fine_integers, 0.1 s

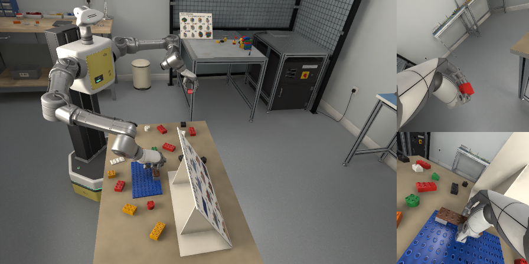R 741 -437 34, -5 22 -98, 84 53 8, 12, tips 17 31 122, 19 72 123, 7 48 68, -11 47 60. L 625 253 98, 0 0 -100, -92 -39 0, 25, tips 15 -29 134, 25 -71 135, 7 -71 135, -11 -47 60. Base. Camera 1192 -1178 884, -26 76 -59, 93 37 7
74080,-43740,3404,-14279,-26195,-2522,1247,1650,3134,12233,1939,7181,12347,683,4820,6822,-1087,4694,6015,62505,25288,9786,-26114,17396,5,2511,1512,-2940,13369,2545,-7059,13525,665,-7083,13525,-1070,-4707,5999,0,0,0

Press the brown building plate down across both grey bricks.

74102,-43776,3127,-14278,-26207,-2513,0,1847,5318,11336,2212,5025,11310,680,4819,6868,-1085,4697,6008,62490,25303,9767,-26116,17398,1,994,1012,-6941,11569,2296,-4789,12713,601,-5133,12662,-1068,-4640,6030,-15,-24,3
